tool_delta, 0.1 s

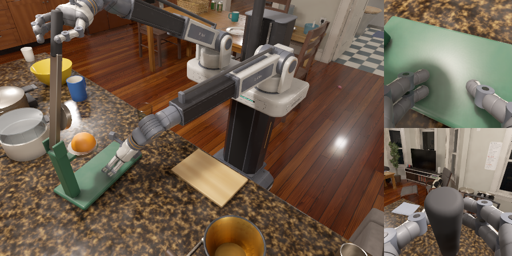R -331 228 634, -23 15 -96, -97 -11 22, 31, tips 0 -24 145, 12 25 146, -12 24 147. L -275 713 678, -65 76 4, 19 11 98, 47, tips 0 32 145, 12 -32 147, -12 -32 146. Camera 750, 2 62 79, 100 -2 0

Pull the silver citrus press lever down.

R500500501500500500491t500505500i500495500m500494500 L494500507500499500502t500502501i500500500m500500500
